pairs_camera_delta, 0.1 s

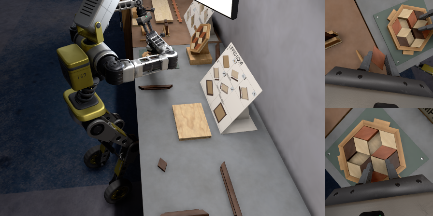R -22 -333 1835, 17 40 90, 92 28 -29, 37. L -87 -528 1953, 37 81 45, -52 58 -63, 37. Base. Camera 1897, 0 -73 -69

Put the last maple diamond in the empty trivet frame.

R: position x=+0 y=+1 z=-1 rotation rx=+1.0 ry=+0.3 rz=-0.4 grip=+15 | L: position x=+0 y=+0 z=+0 grip=-6 | base forward=+0 left=+0 turn_left=+0.0
